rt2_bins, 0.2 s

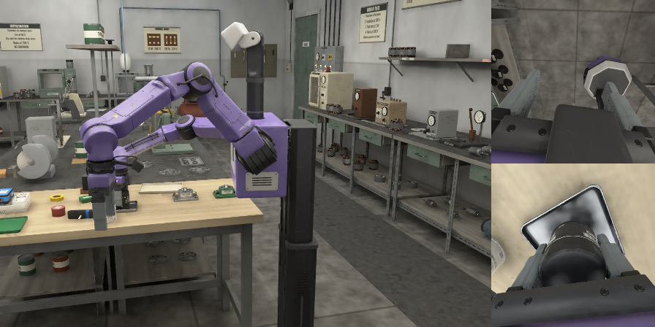R 611 -437 40, -1 0 -100, -19 -98 0, 69. L 484 474 291, 0 0 -100, 0 -100 0, 94. Base. Camera 230 1587 698, -9 -97 -24, -100 9 0

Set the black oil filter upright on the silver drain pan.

0 128 128 124 128 128 128 96 128 128 128 128 128 128 0 128 128 128
